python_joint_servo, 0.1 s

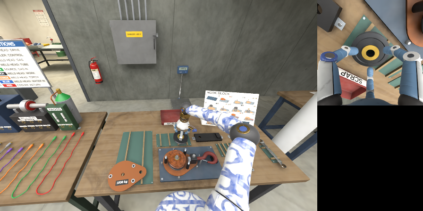R joints 42 68 71 86 -66 74 -68, 592 -21 50, 0 1 -100, -26 97 1, 66, tips 0 -39 142, 36 21 143, -36 21 143. Torso joints 576. Base. Camera 27 151 743, 80 0 -60, -1 -100 0
arm.servo_j([0.731, 1.194, 1.238, 1.499, -1.148, 1.284, -1.187])
arm.gripper.move(0.066)
arm.move_thumb(0.000, -0.039, 0.142)
arm.move_index(0.036, 0.021, 0.143)
arm.move_middle(-0.036, 0.021, 0.143)
torso.move(0.576)
base.move(0.000, 0.000, 0.000)

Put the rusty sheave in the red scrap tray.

arm.servo_j([0.759, 1.142, 1.295, 1.520, -1.110, 1.336, -1.191])
arm.gripper.move(0.095)
arm.move_thumb(0.000, -0.056, 0.147)
arm.move_index(0.050, 0.029, 0.147)
arm.move_middle(-0.050, 0.029, 0.147)
